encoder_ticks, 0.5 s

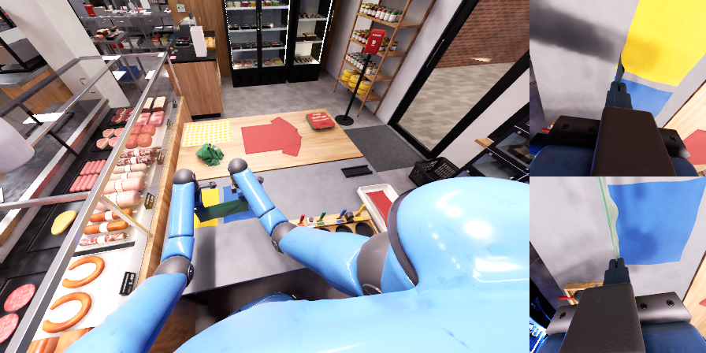R joints -13 27 78 0 -106 -72, 581 -100 204, -1 -1 -100, 100 -9 -1, 2. L joints -12 30 73 0 -104 97, 598 102 203, -1 -1 -100, 100 -9 -1, 2. Torso joints 816. Base. Camera 101 -24 938, 60 -23 -77, -36 -93 0
1901,2360,2940,2046,838,1228,2,1906,2394,2884,2052,862,3156,2,816,0,0,2048

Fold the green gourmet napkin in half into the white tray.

1903,2358,2944,2048,840,1227,0,1905,2395,2884,2051,862,3157,0,816,10,-64,2010
